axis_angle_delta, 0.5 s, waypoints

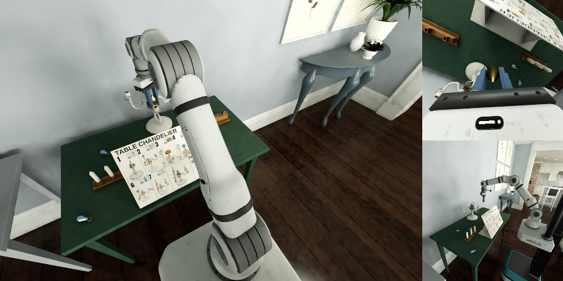R 704 35 1115, 1 0 -100, -55 84 -1, 27. Base. Head -28 48. Camera -7 113 1576, 60 -31 -74, -46 -89 0

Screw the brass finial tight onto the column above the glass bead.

position: 0.1 0.0 0.0; rotation: 0.10 1.00 -0.02 0.1; gripper: 2.2
base: 10.2 0.0 0.0
